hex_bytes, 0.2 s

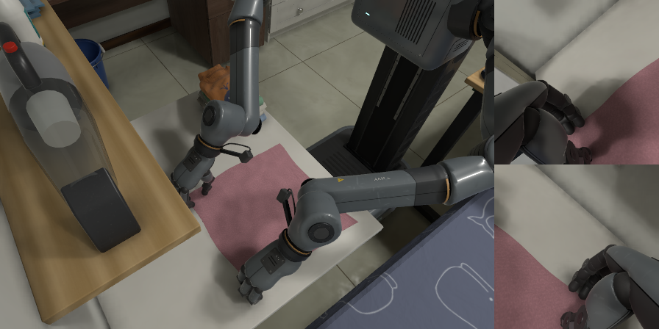R -122 739 424, 1 100 -1, -78 0 -62, 27, tips 17 24 123, 25 68 124, 6 68 124, -15 69 121. L 28 739 225, 0 100 1, 83 0 55, 27, tips 16 -25 123, 25 -69 124, 6 -69 124, -15 -69 121. Base. Camera 1496, 0 82 57, 100 0 0

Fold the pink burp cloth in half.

803808817800800800B578008008008008008008008008008008008007FB800813800800800B71800800800800800800800800800800800800800800800
